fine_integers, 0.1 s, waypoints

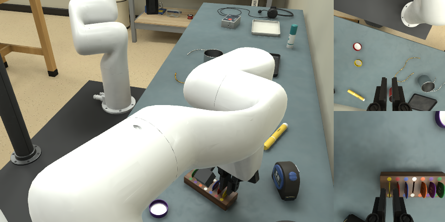R 508 -88 61, -1 -2 -100, -89 45 0, 10. L 235 252 300, 0 0 -100, -30 95 0, 7. Camera 514 -540 552, -24 78 -58, 96 28 -1
50778,-8823,6110,16282,-26593,193,1000,23519,25168,30028,-4775,31021,4,723

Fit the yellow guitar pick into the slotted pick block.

50822,-8751,11608,16336,-26635,388,1000,23506,25179,30028,-4815,31034,4,861
